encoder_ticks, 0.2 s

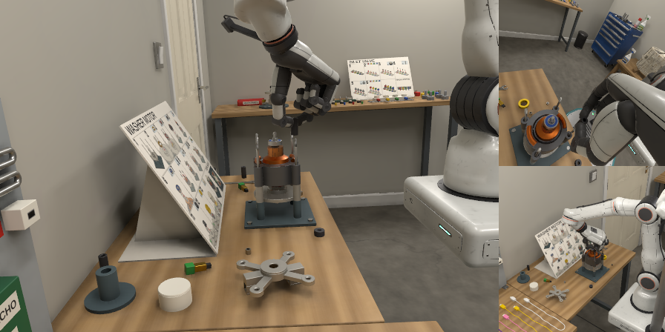R joints -8 4 112 -62 116 121, 439 -65 1015, 11 -13 -99, -80 -60 -1, 2, tips 25 49 154, 26 81 156, 9 64 89, -15 61 80, -31 59 72. Torso joints 470. Base. Camera 528 767 1165, 2 -96 -27, -100 0 -6
1953,2091,3319,1338,3363,3421,2,25,49,154,26,81,156,9,64,89,-15,61,80,-31,59,72,470,0,0,2048

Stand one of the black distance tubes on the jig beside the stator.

1950,2096,3316,1332,3369,3422,0,25,54,152,27,77,154,9,63,90,-15,61,80,-31,59,72,470,0,0,2048
